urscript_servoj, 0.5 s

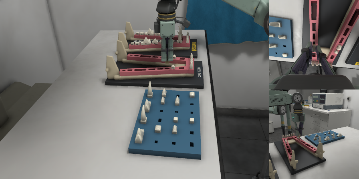R joints 59 101 -77 118 -74 96 -125, 641 13 113, 0 0 -100, 10 -100 0, 11. Torso joints 618. Camera 599 960 538, 16 -84 -52, -99 -15 -7
servoj([1.0226, 1.7663, -1.3514, 2.0530, -1.2966, 1.6727, -2.1734])
rq_move(231)
set_torso([0.618])

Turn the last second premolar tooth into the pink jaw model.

servoj([1.0203, 1.7449, -1.3851, 2.0684, -1.3283, 1.6486, -2.1598])
rq_move(238)
